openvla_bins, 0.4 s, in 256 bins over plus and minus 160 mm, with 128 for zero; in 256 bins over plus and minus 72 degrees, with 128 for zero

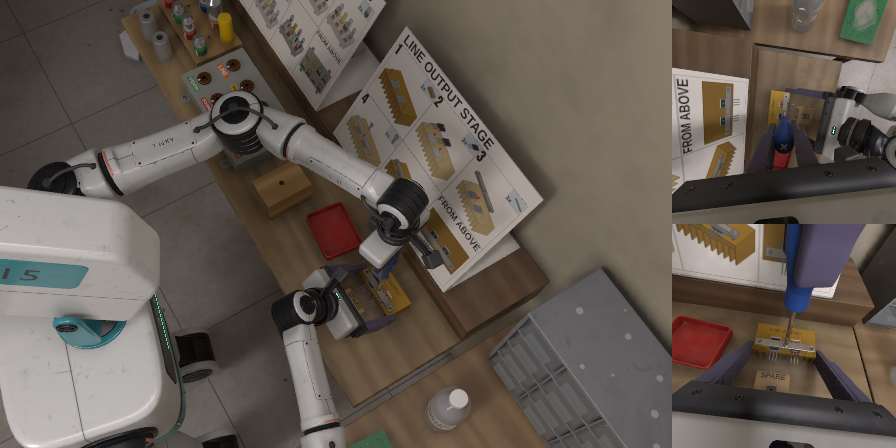R 75 143 1461, 57 -3 82, 51 79 -33, 112. L 90 75 1325, -4 41 91, -68 66 -33, 27. Base. Camera 1415, 4 -41 -91

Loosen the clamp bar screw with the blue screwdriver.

128 128 128 128 128 128 203 128 128 128 132 90 44 0 128 128 128
